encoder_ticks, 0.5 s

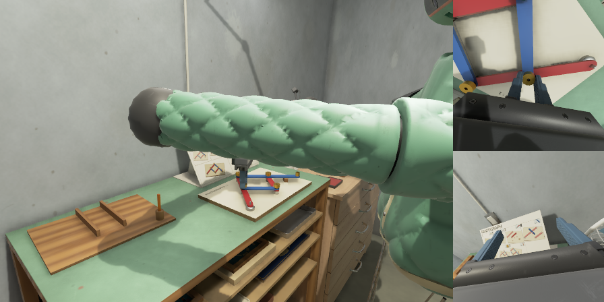R joints -28 56 47 127 49 -34 -146, 623 -668 1183, 100 -3 -7, -5 -97 -23, 110. L joints 94 4 -103 101 -89 76 -78, 602 -251 937, 0 0 -100, -10 99 0, 23. Torso joints 689. Camera 308 676 1345, 35 -89 -28, -93 -37 0
1729,2690,2581,3490,2603,1661,390,110,3114,2092,874,3195,1035,2916,1163,23,689

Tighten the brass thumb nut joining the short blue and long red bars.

1729,2690,2581,3490,2604,1662,390,110,3114,2092,875,3194,1036,2917,1151,40,689
